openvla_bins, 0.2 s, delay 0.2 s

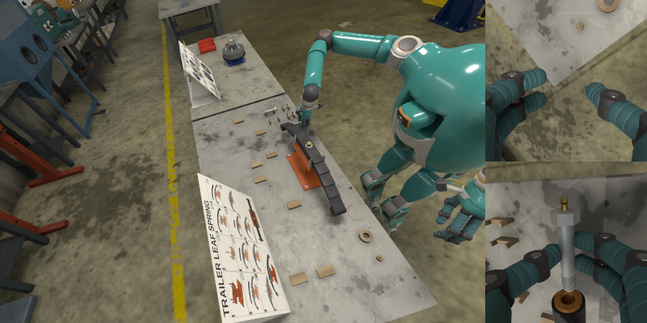R 306 -210 1148, 7 33 94, 28 90 -33, 7, tips 0 -11 144, 12 13 146, -12 13 146. L 506 166 551, -8 77 64, 48 -53 70, 35, tips 0 27 146, 12 -25 147, -12 -25 147. Base. Camera 864, -17 -62 -77

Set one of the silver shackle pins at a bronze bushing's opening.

126 128 128 128 128 128 0 128 128 128 128 128 128 128 128 128 128 128 128 128 128 128 71 128 128 128 128 128 128 128 128 128 128 128 128
